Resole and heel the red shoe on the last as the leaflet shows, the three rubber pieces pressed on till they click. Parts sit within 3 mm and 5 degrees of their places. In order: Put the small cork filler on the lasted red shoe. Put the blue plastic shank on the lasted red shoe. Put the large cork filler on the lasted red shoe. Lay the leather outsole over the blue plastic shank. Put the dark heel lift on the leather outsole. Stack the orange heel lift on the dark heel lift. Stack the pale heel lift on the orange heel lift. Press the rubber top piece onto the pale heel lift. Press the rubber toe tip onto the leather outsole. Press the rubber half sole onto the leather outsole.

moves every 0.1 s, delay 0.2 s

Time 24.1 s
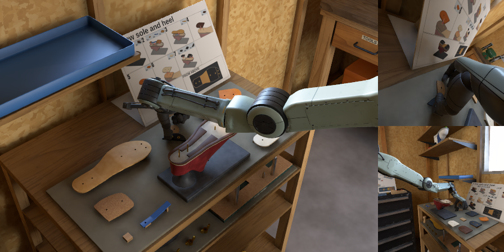C541 R487748534515599494530501596021t521527628i523582630m508552589r486548580e548675468

Rt501504501i500501500
Rt501504501
Rt501503501
Rt501503501
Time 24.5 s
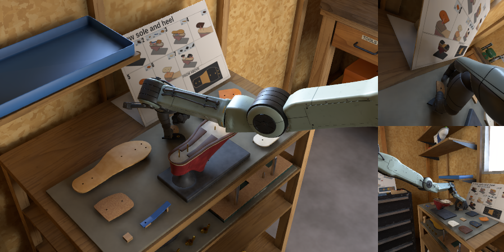C541 R487748534516599495530501595017t522530628i523582631m508552589r486548580e548675468

R502504500500500499500t500503501
hold
R501504500t500502501
hold
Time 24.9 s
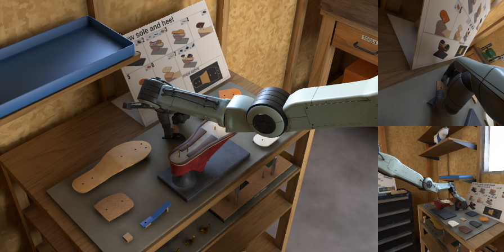C541 R487748534516599494530501595013t522535628i523582631m508552589r486548580e548675468

hold
Rt501501501
hold
Rt500501501
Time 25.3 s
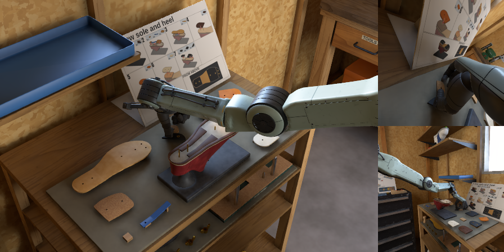C541 R487748534516599494530501595012t522536628i523582631m508552589r486548580e548675468

Rt500501501
hold
hold
hold
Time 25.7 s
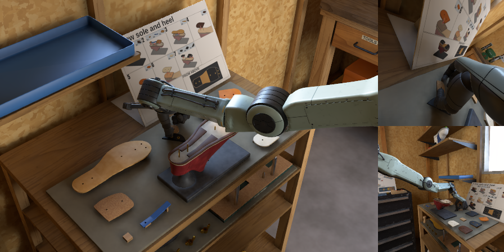C541 R487748534516599495530500595010t522538628i523582631m508552589r486548580e548675468

hold
hold
Rt501497500i500498499
Rt500499499i500496498m500500497r500500497
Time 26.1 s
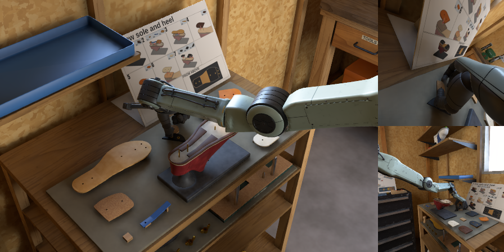C541 R487748534516599495530500595010t522538628i523582631m508552589r486548580e548675468

Rm500500496r500500496
hold
Rt501501501i501497500m500500496r500500497
Ri501497499m500500496r500500497
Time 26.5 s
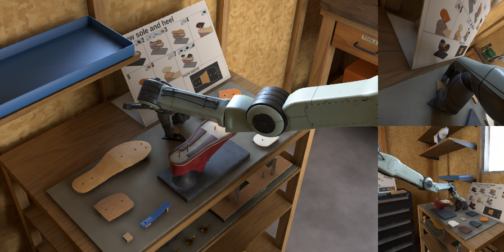C541 R487748534516599495530500595009t522538626i523580630m508553586r487548577e548675468

Rm500500496r500500497
Rt500501500i500497499m500500496r500501497
Rm500500498
Rt500494502i499502500m500500502r500500501
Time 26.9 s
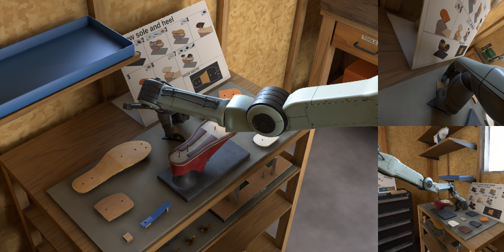C541 R487748534516599495530500595008t522539627i524579630m508553581r487549573e548675468

Rt500490501i499509501m500500507r500499506
Rt500487502i499511501m500500508r500499507
Rt500486502m500500507r500500506
Rt499487502i499505500
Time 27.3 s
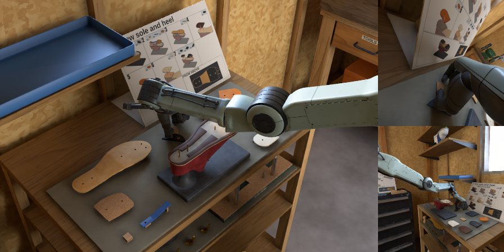C541 R487748534516599495530500595015t522534627i523584630m508552585r487548576e548675468

Rt500488502
Rt500491502i500501500
R501503498t501492502
R501499498
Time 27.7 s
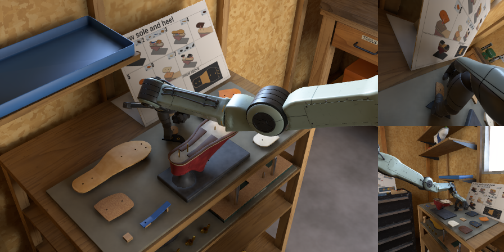C541 R487748535516599494530501595030t521523628i522591630m508552590r487549580e548675468

R501493498
R500486499t501499500
R500483500t500505499
R501486500t500506499
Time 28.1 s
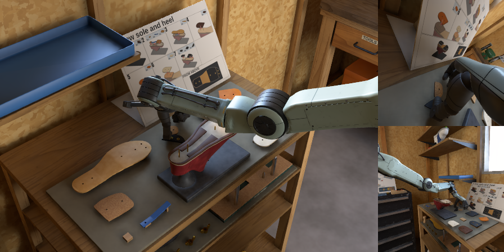C541 R488746534516598494530501596036t522516630i522591630m508552590r487549580e549676468

R500492500t499505499
R500497500
hold
hold
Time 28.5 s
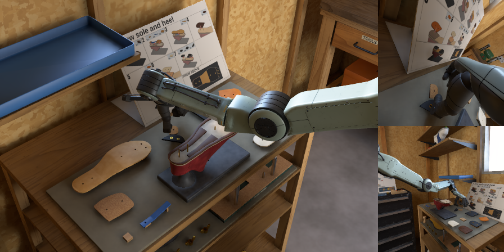C541 R487740534516599495530500595030t522522629i522591630m508552590r487549580e550678467

hold
hold
R500500500500497500500t500502500i500497500
R500500500500494500500t500505500i500494500
R500500499500491501500
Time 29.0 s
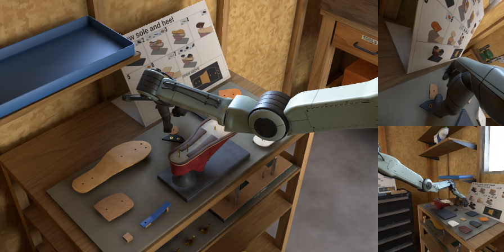C541 R488740534516598495529500596029t522523628i522590630m508552590r487549580e550678467

R499499499501487502500t500504500i500496500
R500500499501484502500t501500500i500499500m500500499r500500499
R501500500500483501500t501502499i501497499m500500497r500500497
R501501500500482501500t500501500i500499500m500500499r500499500
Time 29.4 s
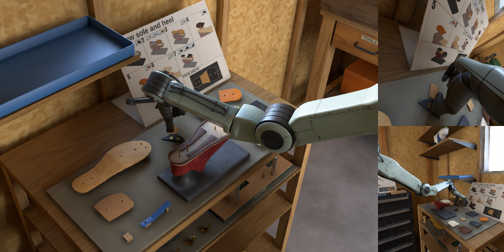C541 R487740534516599498512500599021t522528628i522584630m508552590r487549580e554685465

R500501500500482502500t499500500i500499500m500500501r500500501
R500500499500482502500t500502500i500497500m500500499r500500499
R500500499499482502500t500501500i500500501m500500501r500500501
R500500500499482502500i500501500r500500501
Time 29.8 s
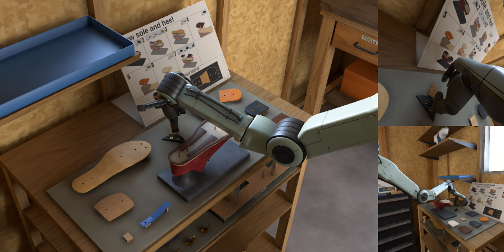C541 R487740534514599502485500599020t522529628i523583630m508552589r487548579e562695463

R500500500499482502500
R500501500499482502500i500501500
R500501500499482502500
R501500500499482502500
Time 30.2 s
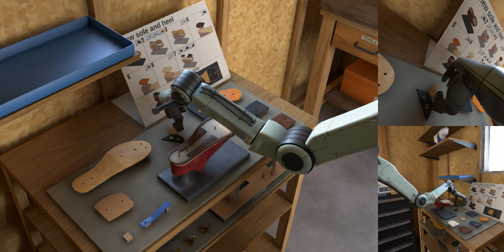C541 R487740534510599504457500590018t522530628i523583630m508552590r487548580e569702462

R501500500499482502500
R501500500499482502500
R500500499499482501500
R500500500498483501500
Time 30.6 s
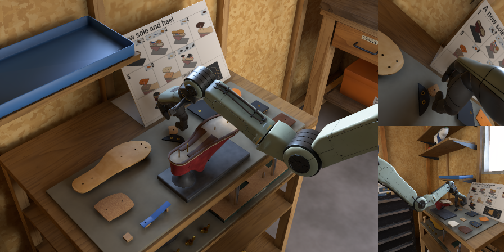C541 R487741534507600506434500575018t522530628i523583630m508552590r487548580e575705463

R500500500498482501500
R500500501498482501500
R500500500498482502500
R500500500498482501500
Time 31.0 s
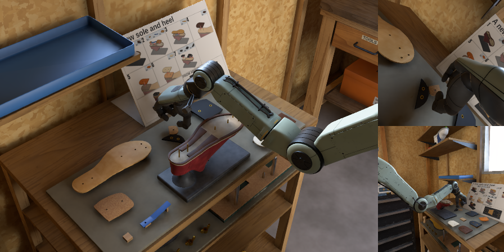C541 R487740534504600506415500553018t522530628i523583630m508552590r487548580e578706466

R500500500498482501500
R500500501498482501500
R500500501498482501500
R500500501498483500500
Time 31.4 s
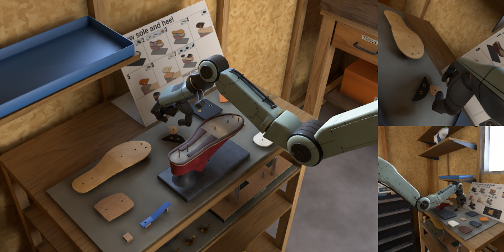C541 R487741533501600504404500528018t522530628i523583630m508552590r487548580e578704471

R500501500498483500500
R500500500498484500500
R500499500498487500500
R500499500499491500500
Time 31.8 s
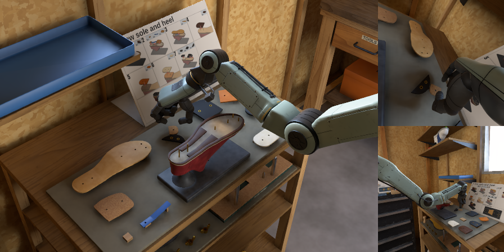C541 R487741534500600502400500501018t522530628i523583630m508552590r487548580e577699477

R500499500499494500500
R500500500499497500500
R500500500
hold
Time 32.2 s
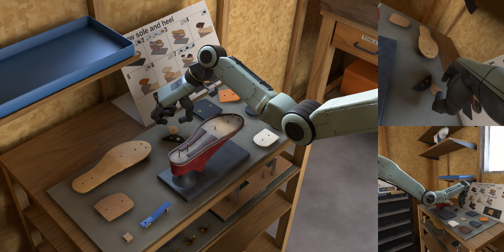C541 R487741534500600500401500488018t522530628i523583630m508552590r487548580e575695481

hold
hold
R500506500
R500512500
R500515500500499500500
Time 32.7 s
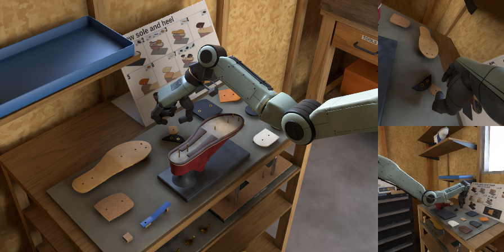C541 R487742534500600500401500488018t522530628i523583630m508552590r487548580e575695481

R500514500
R500512501501500500500
R500510500
hold
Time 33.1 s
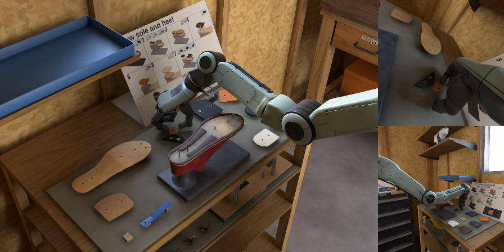C541 R487748534500600500401500487018t522530628i523583630m508552590r487548580e575695481

R500502499
Rt500501500i500499500
Rt500504500i500496500
hold
R501502500t500504500i501496500
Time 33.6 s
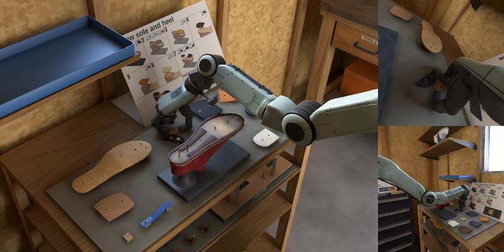C541 R486749534500600500401500487018t522530628i523583630m508552590r487548580e576695481

Ri500496501
Ri500496501
Rt500498500i500500501
Rt500500499i500498499m500500498r500500498
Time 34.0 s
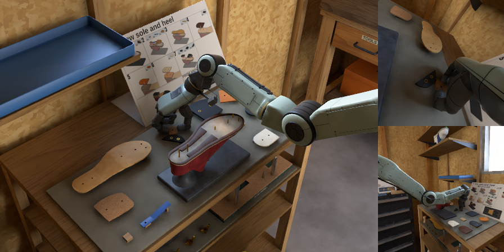C541 R486749534500600500401500487012t522534629i523579630m508552590r487548580e576695481

Rt501504499i501495498m500500496r500500496
hold
Rm500500496r500500496
Rm500500496r500500497
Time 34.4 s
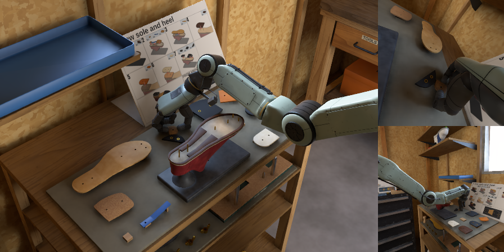C541 R486749534500600500401500487012t522534628i523579630m508552587r487548577e576695481

Rm500500496r500500497
R501501500m500500496r500501497
R501495500
R501490500500501500500t500503498m500500496r500501497
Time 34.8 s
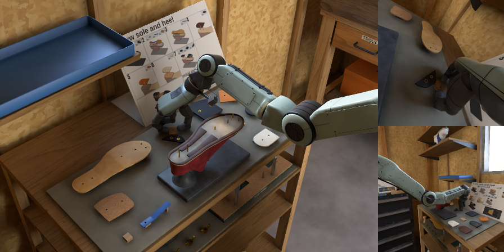C541 R486749534500600501401500487012t523534629i523579630m508552582r487548573e576695481

R501490501500504500500
R501495501500507500500t500504498m500501497r500501497
R501498501500511500500
R502500502500515500500
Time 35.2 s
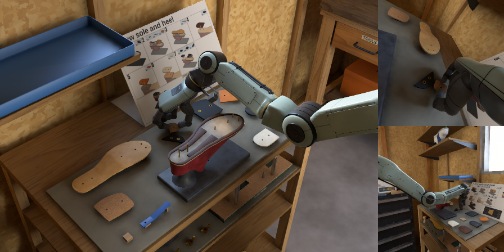C541 R487745534500600500400500491012t523534629i523578630m508553577r486550570e576696480

R502500502500517500500m500501499r500501499
R503500501500517500500
R502499501500517500500
R502499502500518500500
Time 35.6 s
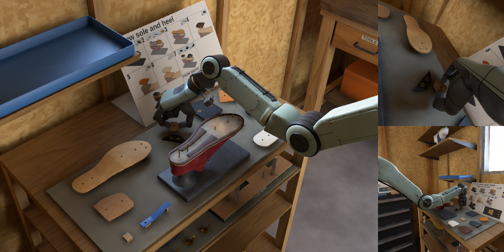C541 R488745535500600500401500515013t523534629i523578630m508554576r486551568e578700476

R503500503501518500500
R503500502501518500500
R503500501500518500500
R502499502500518500500
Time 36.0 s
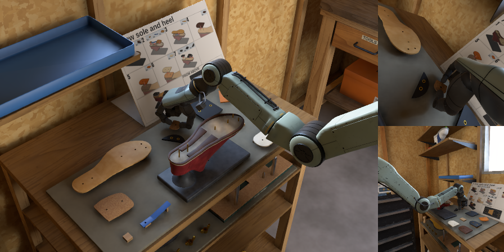C541 R489745536500600500409500541013t523534629i523578630m508554576r486551567e580705471

R502499503501518499500
R502500502501518499500
R503500502500518500500
R503499502500518500500
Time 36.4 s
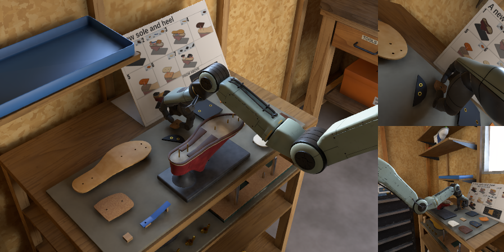C541 R490745537500600500424500565013t523534629i523578630m508554576r486551567e580707467

R503499502500518499500
R502500502500518499500
R502500502501517500500
R503499502501517500500
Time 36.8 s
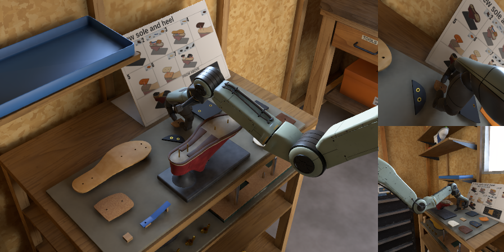C541 R491745538500600500445500584013t523534629i523578630m508554576r486551567e579707465

R503499502500518499500
R502500502500518499500
R502500502500518500500
R502499502500518500500
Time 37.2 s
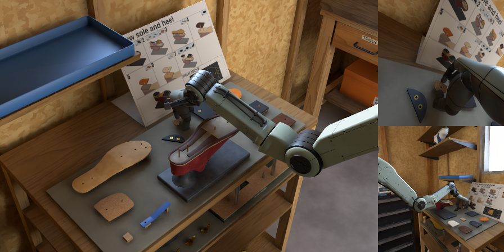C541 R493744539500600500470500596013t523534629i523578630m508554576r486551567e576706463

R503499502500518499500
R503499502500518499500
R503500502500518499500
R502500502500517499500
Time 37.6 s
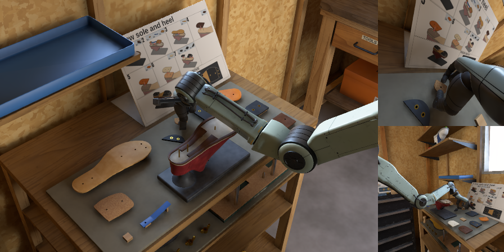C541 R494744540500600500498500600013t523534629i523578630m508554576r486551567e571702464

R502500502500515500500
R502500502500513500500
R502503501500509499500
R500504501500505499500
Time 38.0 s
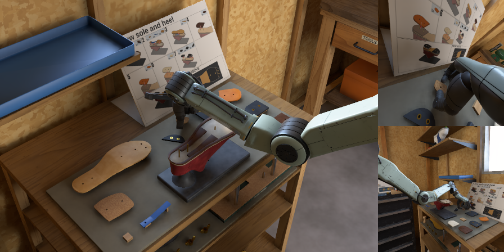C541 R495744541500600500523500597013t523534629i523578630m508554576r486551567e566697465

R500503500500502500500
R500500500
hold
hold
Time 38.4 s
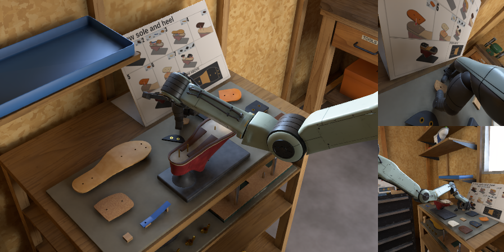C541 R495746541500600500530500595013t523534629i523578630m508554576r486551567e563695466

hold
R500502500501501500500
R500504500501502501500
R500505500501502502500
R501505500501502502500
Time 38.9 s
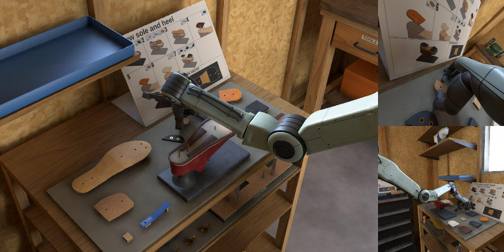C541 R495746541500600501531499595013t523534629i523578630m508554576r486551567e563695466

R501505500501502501500
R500504500501501501500
R500502500
hold
